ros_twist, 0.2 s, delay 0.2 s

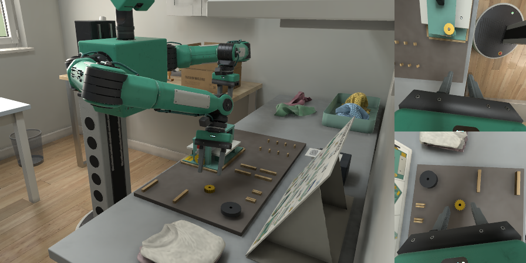R 585 -230 82, 9 -41 -91, -97 -23 1, 51. L 422 198 185, -1 0 -100, -100 8 1, 36. Base. Camera 999 -1008 546, -48 80 -36, 86 51 1

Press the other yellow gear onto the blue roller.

right_twist: {linear: {x: 0.002, y: -0.002, z: -0.029}, angular: {x: 0.00, y: 0.00, z: 0.00}}
right_gripper: {position: 0.051}
left_twist: {linear: {x: -0.001, y: -0.002, z: 0.001}, angular: {x: 0.00, y: 0.00, z: 0.00}}
left_gripper: {position: 0.036}
cmd_vel: {linear: {x: 0.000, y: 0.000}, angular: {z: 0.00}}
